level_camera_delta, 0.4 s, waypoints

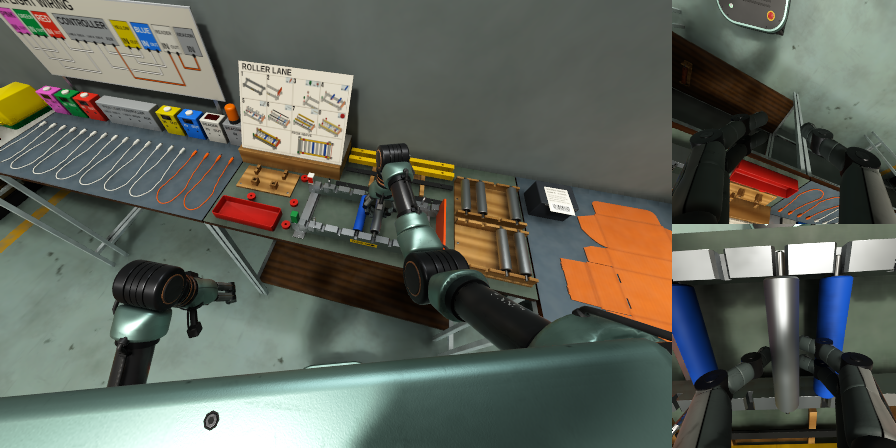R 144 663 489, 0 100 -1, -97 0 25, 25, tips 0 -20 145, 12 22 146, -12 22 146. L -291 602 183, -2 98 20, -97 3 -23, 36, tips 0 27 145, 12 -26 146, -12 -26 147. Base. Camera 731, 0 83 56, 100 0 0

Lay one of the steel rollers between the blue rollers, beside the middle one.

R500517500500500500485t500532483i500472488m500472488 L500500500500500500501t500500500i500499500m500500500 B500500500
